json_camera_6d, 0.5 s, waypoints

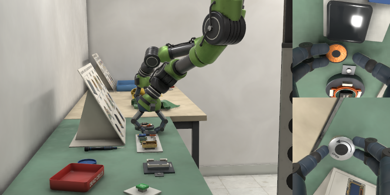R -10 39 1738, 3 99 14, 64 9 -77, 39, tips 0 -29 145, 12 27 147, -12 27 146. L 14 137 1468, 2 99 15, -100 3 -6, 34, tips 0 26 130, 12 -25 130, -12 -25 131. Base. Camera 356, -2 -99 -15
{"right": {"position": [-0.010, 0.039, 1.738], "rotation": [0.770, -0.111, 0.628, 0.637, 0.089, -0.765], "gripper": 0.039, "thumb": [0.000, -0.029, 0.145], "index": [0.012, 0.027, 0.147], "middle": [-0.012, 0.027, 0.146]}, "left": {"position": [0.014, 0.137, 1.468], "rotation": [0.062, 0.151, -0.987, -0.998, 0.025, -0.059], "gripper": 0.034, "thumb": [0.000, 0.026, 0.130], "index": [0.012, -0.025, 0.130], "middle": [-0.012, -0.025, 0.131]}, "base": [0.000, 0.000, 0.000]}

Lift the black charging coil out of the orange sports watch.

{"right": {"position": [-0.010, 0.039, 1.738], "rotation": [0.770, -0.111, 0.628, 0.637, 0.088, -0.765], "gripper": 0.024, "thumb": [0.000, -0.021, 0.144], "index": [0.012, 0.021, 0.145], "middle": [-0.012, 0.020, 0.145]}, "left": {"position": [0.012, 0.119, 1.474], "rotation": [0.062, 0.150, -0.987, -0.998, 0.025, -0.059], "gripper": 0.034, "thumb": [0.000, 0.026, 0.130], "index": [0.012, -0.025, 0.130], "middle": [-0.012, -0.025, 0.131]}, "base": [0.000, 0.000, 0.000]}
